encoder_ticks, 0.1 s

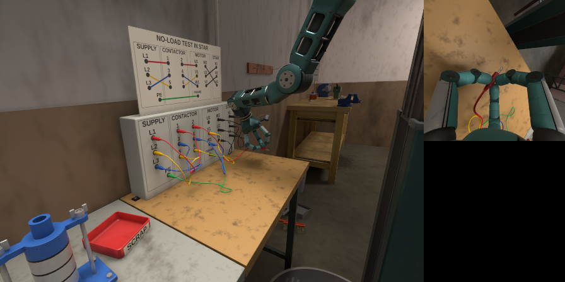R joints 15 17 64 -35 -88 -132, 347 -147 101, -54 9 -84, -26 93 27, 9, tips 0 -15 136, 9 5 135, -12 7 136. Torso joints 831. Base. Camera 47 667 381, 56 -79 -27, -82 -57 -4
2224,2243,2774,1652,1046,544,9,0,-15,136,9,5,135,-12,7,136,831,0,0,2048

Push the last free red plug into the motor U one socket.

2254,2276,2780,1686,950,674,0,0,-10,133,10,5,136,-9,3,133,831,0,0,2048
